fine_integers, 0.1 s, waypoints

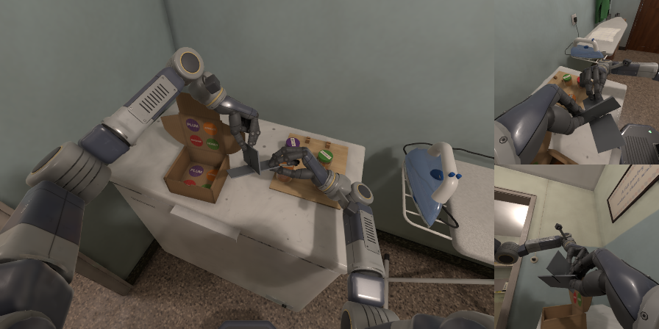R 497 -71 202, 5 98 -17, 49 12 86, 0, tips 15 41 124, 25 53 126, 6 54 125, -10 40 63, -21 39 56. L 538 -1 232, -44 -14 -88, -42 90 7, 0, tips 15 -38 124, 23 -50 125, 7 -52 125, -10 -43 56, -22 -41 51. Base. Head 0 49. Camera 112 0 659, 65 0 -76, 0 -100 0
49714,-7053,20159,-6090,-21139,-18106,0,1495,4148,12442,2458,5345,12564,588,5409,12499,-959,4007,6254,-2093,3947,5636,53842,-146,23248,5982,-25893,553,0,1483,-3829,12432,2327,-4997,12549,652,-5170,12516,-985,-4261,5587,-2190,-4141,5080,0,0,0,7,8633

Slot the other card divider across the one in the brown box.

49700,-7106,20156,-6114,-21296,-18004,0,1804,6790,11228,2094,4068,12019,526,4373,11931,-956,4009,5856,-2084,3997,5354,54177,-74,23770,5988,-25890,544,0,1984,-6626,11132,2226,-4447,12299,469,-4018,11864,-996,-4285,5577,-2115,-4060,5165,28,-21,-1,97,8465
